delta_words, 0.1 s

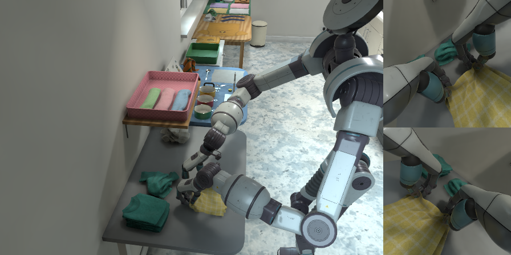R 1 1114 1183, 7 99 -8, -99 7 -10, 0, tips 23 51 151, 31 69 154, 6 69 153. L -17 1118 1062, 10 99 5, 92 -7 -37, 0, tips 23 -51 151, 31 -71 154, 7 -70 153. Base. Camera 1892, -1 56 83, 100 1 0

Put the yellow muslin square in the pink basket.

R right 3 up 12 tipleft 1t502525489i498481492m501492496 L right 4 up 13 near 1 tipaway 1t502477490i498518492m500507497 B500500500
